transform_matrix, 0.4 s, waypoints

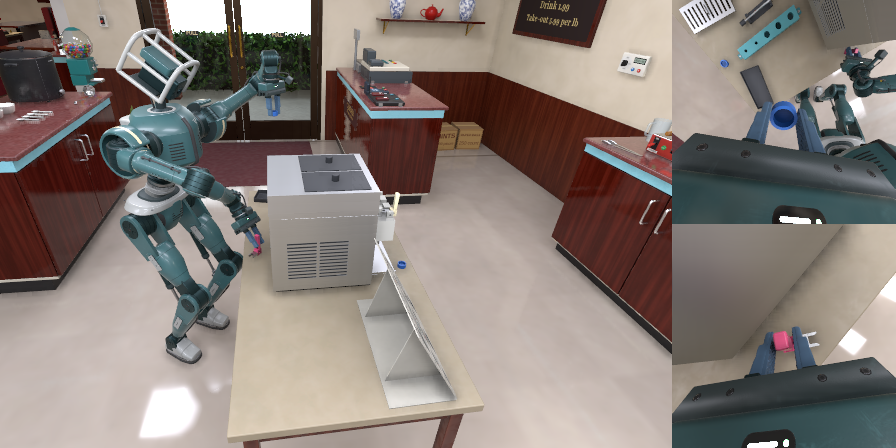R 424 -21 51, 60 -11 -79, -17 -99 0, 24. L 341 298 496, 5 -2 -100, -26 -97 1, 34. Base. Camera 1167 -1132 944, -30 80 -52, 93 37 3
right matrix: 0.780 -0.168 0.603 0.424 -0.131 -0.986 -0.106 -0.021 0.612 0.004 -0.791 0.051; gripper: 0.024
left matrix: 0.964 -0.260 0.053 0.341 -0.259 -0.966 -0.023 0.298 0.057 0.008 -0.998 0.496; gripper: 0.034
base: 0.000 0.000 0.000

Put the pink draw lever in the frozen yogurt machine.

right matrix: 0.780 -0.168 0.603 0.424 -0.131 -0.986 -0.105 -0.021 0.612 0.003 -0.791 0.051; gripper: 0.000
left gripper: 0.000
